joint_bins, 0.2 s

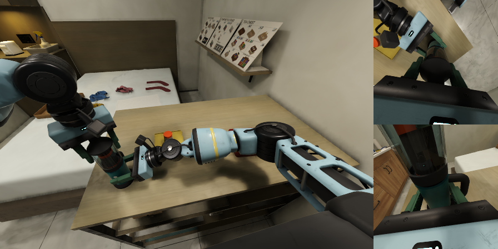R joints 98 17 -97 94 -44 11 -66, 450 171 58, -1 96 -27, 100 1 -1, 61. L joints 142 40 -105 111 110 -85 99, 451 167 174, -1 0 -100, -51 86 0, 62. Torso joints 415. Base. Camera 191 -18 468, 72 -16 -67, -22 -98 0

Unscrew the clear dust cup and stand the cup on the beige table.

128 128 128 128 128 128 128 109 136 125 118 128 133 134 202 110 128 128 128 128
